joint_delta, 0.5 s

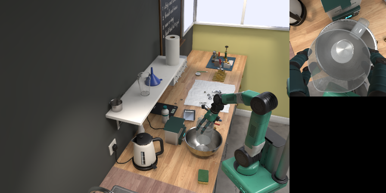R joints 82 -9 131 18 44 64, 155 -307 239, 24 -23 -94, -91 -39 -14, 111, tips 18 -65 147, 18 62 148, -18 63 148, -18 -60 148. Torso joints 823. Camera 997 781 1390, -30 -78 -55, -91 40 -6

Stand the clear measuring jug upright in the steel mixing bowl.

R503535553534418453485t500512502i500484502m500482503r500513502
